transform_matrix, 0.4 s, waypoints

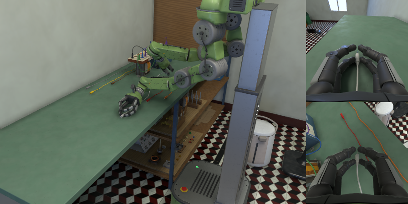R 445 -214 85, -12 -67 -74, -86 44 -26, 3, tips 18 -10 147, 18 10 147, -18 11 147, -18 -11 147. L 454 338 27, 0 96 -29, 100 0 1, 3, tips 18 9 147, 18 -9 146, -18 -11 147, -18 14 148. Base. Camera -272 1453 742, 40 -80 -44, -89 -46 3
right matrix: -0.495 -0.861 -0.120 0.445 -0.604 0.440 -0.665 -0.214 0.625 -0.257 -0.737 0.085; gripper: 0.003; thumb: 0.018 -0.010 0.147; index: 0.018 0.010 0.147; middle: -0.018 0.011 0.147; ring: -0.018 -0.011 0.147
left matrix: -0.007 1.000 0.001 0.454 0.292 0.001 0.956 0.338 0.956 0.007 -0.292 0.027; gripper: 0.003; thumb: 0.018 0.009 0.147; index: 0.018 -0.009 0.146; middle: -0.018 -0.011 0.147; ring: -0.018 0.014 0.148
base: 0.000 0.000 0.000

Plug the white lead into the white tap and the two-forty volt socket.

right matrix: -0.592 -0.805 -0.052 0.445 -0.630 0.502 -0.592 -0.218 0.503 -0.317 -0.804 0.093; thumb: 0.018 -0.009 0.147; middle: -0.018 -0.010 0.137; ring: -0.018 0.008 0.139
left matrix: -0.080 0.996 -0.031 0.458 0.393 0.060 0.918 0.317 0.916 0.062 -0.396 0.050; index: 0.018 -0.010 0.147; middle: -0.018 -0.006 0.146; ring: -0.018 0.002 0.143
